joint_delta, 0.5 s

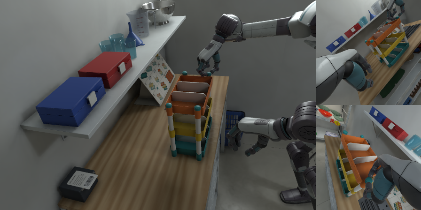R joints 90 51 -52 127 59 -88 45, 644 -136 300, 0 -1 -100, 94 34 0, 9, tips 24 36 133, 27 76 135, 9 55 78. L joints 123 89 -99 121 96 -37 -13, 628 370 272, 22 -12 -97, -74 63 -25, 20, tips 22 -38 153, 34 -78 154, 9 -78 154. Torso joints 452. Base. Camera 870 963 883, 4 -83 -55, -99 3 -12

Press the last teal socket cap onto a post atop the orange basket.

R488502496501489509500491t503520492i504480489m500500502 L500498500499500500500501t500500500i500500500m500500500 B500500500
